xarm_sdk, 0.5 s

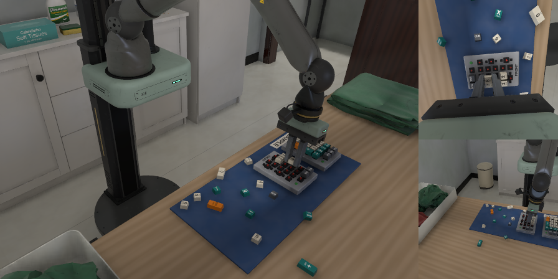R 648 76 60, 0 -14 -99, -100 -1 0, 16. Base. Camera 978 -572 596, -57 59 -57, 70 71 2
arm.set_servo_cartesian([648.1, 75.8, 60.1, 179.9, -7.8, -89.5])
arm.set_gripper_position(126)
base.move(0.0, 0.0, 0.0)

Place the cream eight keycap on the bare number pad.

arm.set_servo_cartesian([648.1, 75.7, 45.2, 180.1, -8.0, -89.9])
arm.set_gripper_position(54)
base.move(0.0, -0.1, 0.0)
